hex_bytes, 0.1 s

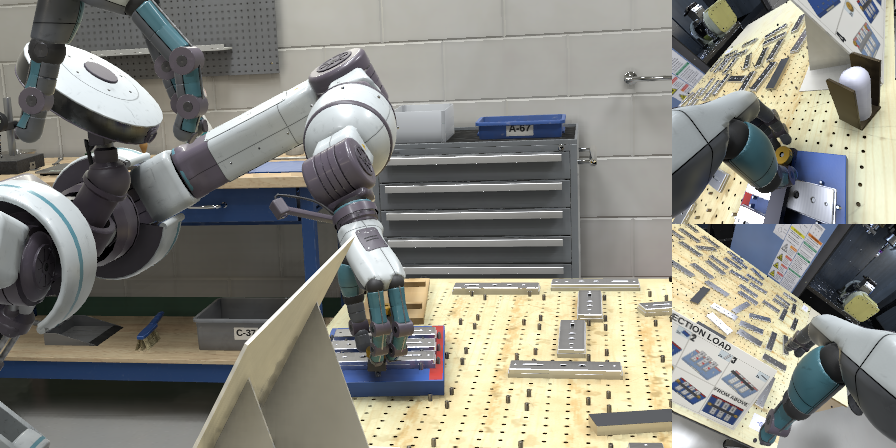R -193 78 903, 0 100 0, 98 0 -22, 119, tips 21 -14 152, 30 130 154, 6 130 155. L 26 452 1442, -1 100 1, -48 -1 88, 36, tips 21 -30 153, 33 -86 155, 9 -86 155. Camera 521, -1 19 98, 100 6 0

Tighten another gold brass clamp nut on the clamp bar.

8008008008008008000008008008008008008008008008007FE7FD7FE8028095D9B31800800800800800800800800800
